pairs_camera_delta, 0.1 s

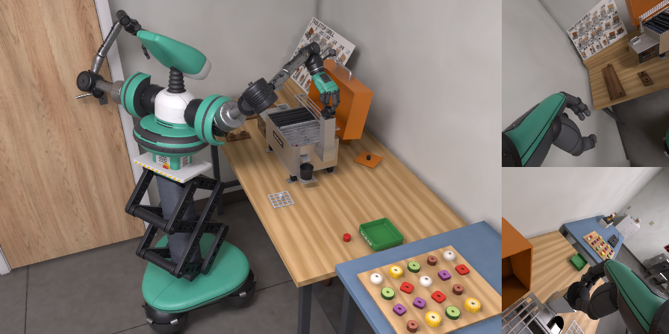R 298 -230 1831, 4 81 58, 57 46 -68, 19, tips 15 28 125, 24 61 125, 6 63 126, -10 42 56, -22 42 51. L -459 -527 2251, 4 82 58, -81 36 -46, 35, tips 15 -22 124, 24 -72 126, 6 -72 125, -10 -41 66, -22 -39 60. Base. Camera 1265, -4 -81 -58

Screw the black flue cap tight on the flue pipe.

R: position x=+0 y=-1 z=+0 rotation rx=+0.1 ry=-0.1 rz=+0.0 grip=+1 thumb thumb_x=+0 thumb_y=-1 thumb_z=+0 index index_x=+0 index_y=+1 index_z=+0 middle middle_x=+0 middle_y=+1 middle_z=+0 ring ring_x=+0 ring_y=+0 ring_z=+0 little little_x=+1 little_y=+0 little_z=+0 | L: position x=+0 y=+0 z=+0 grip=+1 thumb thumb_x=+0 thumb_y=+1 thumb_z=+0 index index_x=+0 index_y=+0 index_z=+0 middle middle_x=+0 middle_y=+0 middle_z=+0 ring ring_x=+0 ring_y=+0 ring_z=-1 little little_x=+0 little_y=+0 little_z=+0 | base forward=+0 left=+0 turn_left=+0.0
